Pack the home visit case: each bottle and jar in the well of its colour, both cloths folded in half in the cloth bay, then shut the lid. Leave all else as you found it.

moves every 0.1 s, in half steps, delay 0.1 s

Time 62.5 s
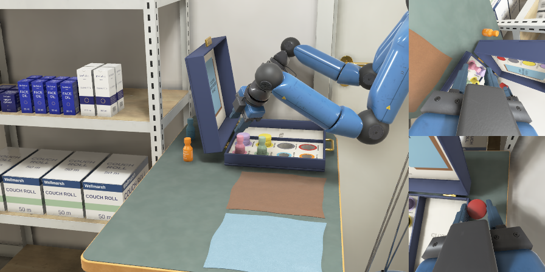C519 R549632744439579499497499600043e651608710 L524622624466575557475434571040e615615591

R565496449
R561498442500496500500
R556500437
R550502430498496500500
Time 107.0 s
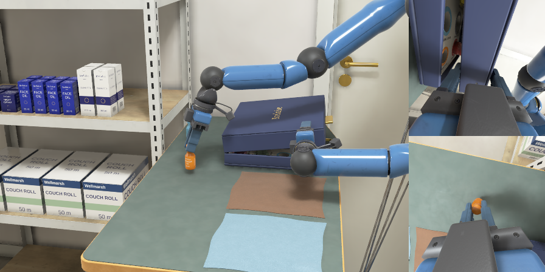C519 R488645629467594494483500598022e585581650 L580635634522501598488401503068e644620558

R500512500
hold
hold
hold
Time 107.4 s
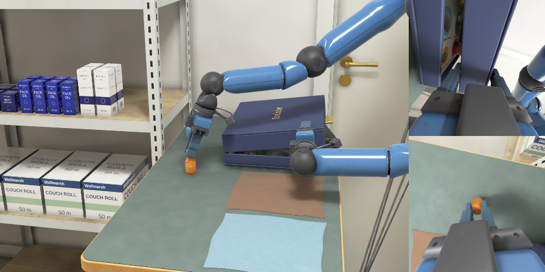C519 R488648629467594494483500598022e584581650 L580635634522501598488401503068e644620558

R500500502500500500520
hold
hold
hold
hold
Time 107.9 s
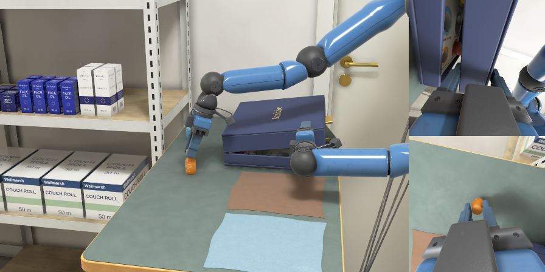C519 R488648629467594494483500598035e584581650 L580635634522501598488401503068e644620558

hold
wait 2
R502494500
R504484499
R506472501
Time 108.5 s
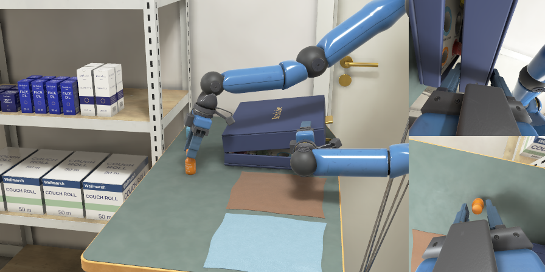C519 R488648629467594494483500598042e584581650 L580635634522501598488401503068e644620558

R509462502
R511454504
R510448508
R510458527500504502500
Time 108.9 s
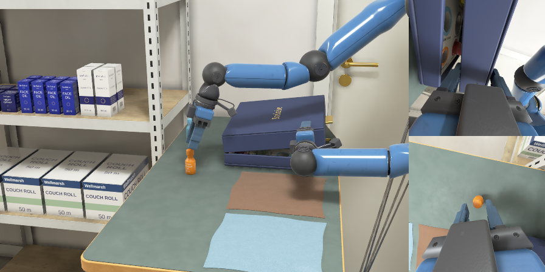C519 R489639629467594494483500598042e587585650 L580635634522501598488401503068e644620558

R508470545501508504500
R503484563501512504500
R500494576501512504500
R501500580500512502500
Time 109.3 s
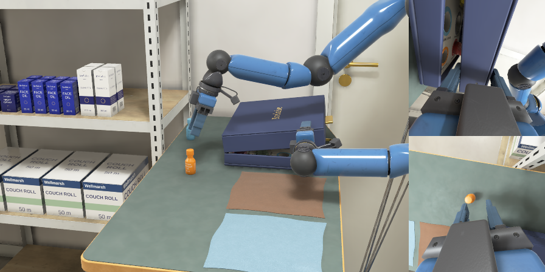C519 R491632639464593496488500599042e590589654 L580635634522501598488401503068e644620558

R501498582501514504500
R501498582501514504500
R501500580499512504500
R501498580499512504500
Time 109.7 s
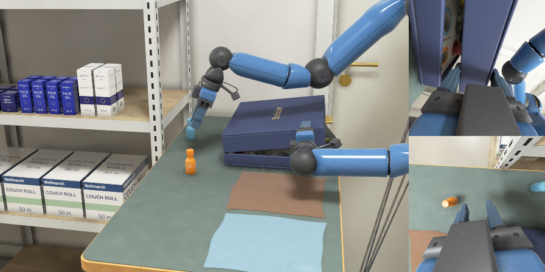C519 R492632657462592500498499600042e593593662 L580635634522501598488401503068e644620558

R501498582501514504500
R501498580501514504500
R501498580501512504500
R501498580501512504500
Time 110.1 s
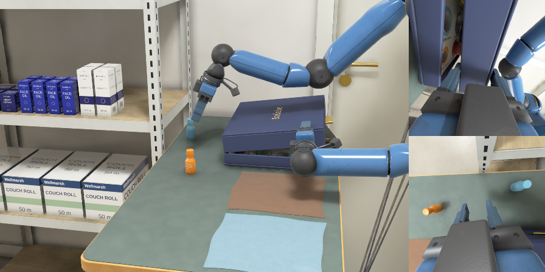C519 R492632675459591504508500600042e594595669 L580635634522501598488401503068e644620558

R501498580501514504500
R501498580501514506500
R500500576501512506500
R498510568500508502500
